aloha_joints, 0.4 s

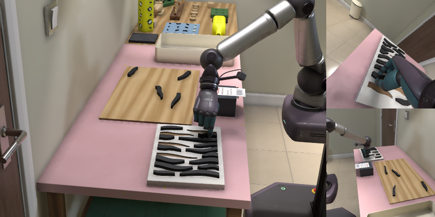R joints -48 27 -19 94 54 51 -88, 433 366 36, -1 1 -100, 5 100 1, 4, tips 16 33 124, 16 58 126, 7 45 63, -10 43 56, -22 42 51. Torso joints 468. Base. Camera 428 1778 774, 10 -90 -42, -99 -12 2
[-0.829, 0.476, -0.337, 1.636, 0.946, 0.888, -1.532, 0.04, 0.016, 0.033, 0.124, 0.016, 0.058, 0.126, 0.007, 0.045, 0.063, -0.010, 0.043, 0.056, -0.022, 0.042, 0.051, 0.468, 0.000, 0.000, 0.000]

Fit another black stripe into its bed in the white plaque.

[-0.826, 0.482, -0.331, 1.638, 0.950, 0.882, -1.538, 0.00, 0.016, 0.039, 0.123, 0.016, 0.053, 0.124, 0.007, 0.045, 0.063, -0.010, 0.044, 0.055, -0.022, 0.042, 0.051, 0.467, 0.000, 0.000, 0.000]
